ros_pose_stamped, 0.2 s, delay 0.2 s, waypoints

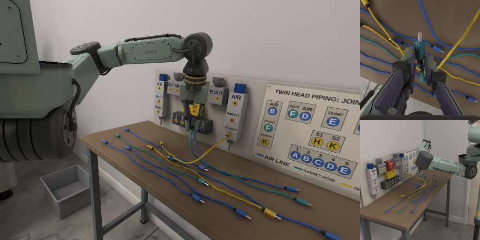R 633 -49 170, 22 10 -97, 42 -91 0, 13. Base. Camera 166 -353 353, 76 58 -29, 63 -77 8
pose: {position: {x: 0.6328, y: -0.0488, z: 0.1698}, orientation: {x: -0.970, y: -0.211, z: -0.122, w: 0.027}}
gripper: {position: 0.0135}
base: {forward: 0.0000, left: 0.0000, turn_left: 0.000}

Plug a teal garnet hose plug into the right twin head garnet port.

pose: {position: {x: 0.6987, y: -0.0984, z: 0.1898}, orientation: {x: -0.990, y: -0.022, z: -0.137, w: 0.004}}
gripper: {position: 0.0000}
base: {forward: 0.0000, left: -0.0001, turn_left: 0.000}
